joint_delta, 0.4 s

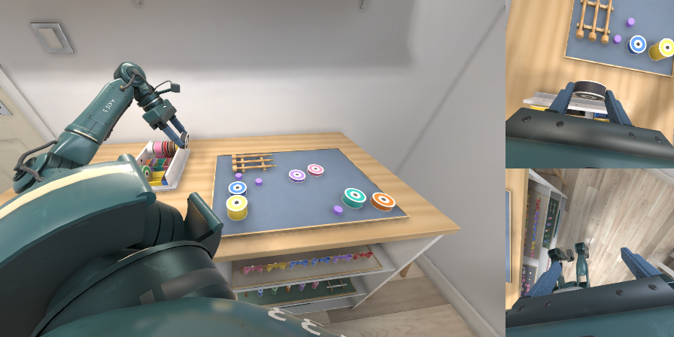R joints -15 136 41 93 -44 102 -148, 379 -295 1106, 0 0 -100, 0 -100 0, 110. L joints 121 114 -88 87 -79 107 122, 249 617 920, 35 -28 -89, -61 -79 1, 56. Torso joints 243. Base. Head 49 37. Camera 87 65 1185, 53 60 -60, 75 -66 0

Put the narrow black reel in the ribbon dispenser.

R500500500499500500499500 L394545533344638437341490 B500500500
